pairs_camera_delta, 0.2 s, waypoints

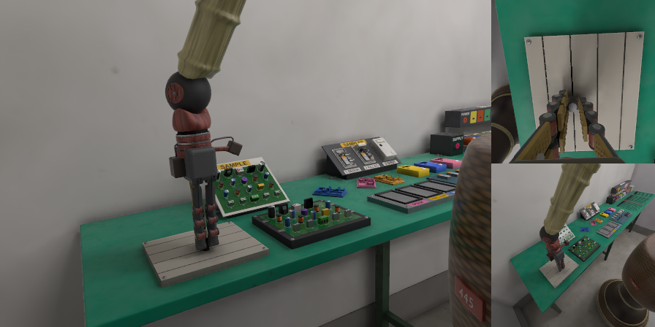R -82 142 675, 8 98 20, -44 -14 89, 15. Base. Camera 1111, -7 -98 -20

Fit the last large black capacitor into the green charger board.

position x=+2 y=-20 z=-1 rotation rx=+0.3 ry=+0.5 rz=+0.5 grip=-5 | base forward=+1 left=+0 turn_left=+0.0
